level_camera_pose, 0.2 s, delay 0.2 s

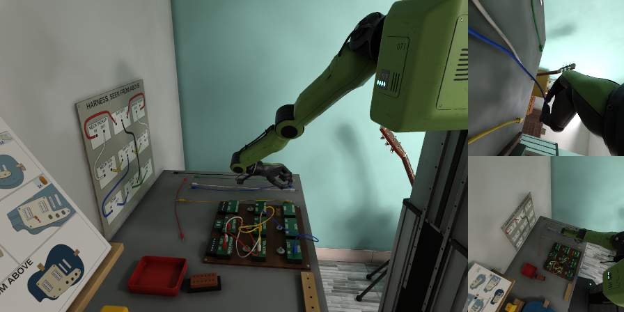R 213 562 1038, 69 46 -56, 66 -7 75, 0, tips 17 35 106, 19 56 108, 7 44 67, -10 42 59. Base. Camera 1412, -1 38 92, 100 2 0
R553640510569546444566493575000t500500500i500500500m500500500r500500500 B500500500

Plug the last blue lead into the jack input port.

R553640510569545444566493575000t500502499i500498499
